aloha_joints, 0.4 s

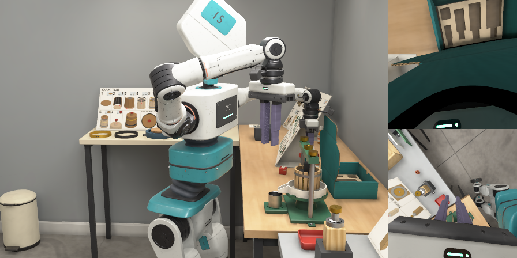R joints 149 53 -124 94 -57 104 -33, 410 -330 352, 0 -1 -100, -93 38 -1, 22. L joints 104 82 -103 116 -88 90 -125, 371 395 115, 0 0 -100, 36 -93 0, 40. Torso joints 385. Base. Camera 782 -1581 679, -43 88 -22, 90 44 -1
[1.819, 1.434, -1.791, 2.026, -1.527, 1.579, -2.187, 0.32, 2.603, 0.919, -2.164, 1.632, -0.993, 1.822, -0.581, 0.17, 0.385, 0.000, 0.000, 0.000]

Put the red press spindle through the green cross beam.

[1.817, 1.436, -1.791, 2.028, -1.529, 1.576, -2.187, 0.00, 2.603, 0.919, -2.164, 1.633, -0.993, 1.822, -0.581, 0.17, 0.385, 0.000, 0.000, 0.000]
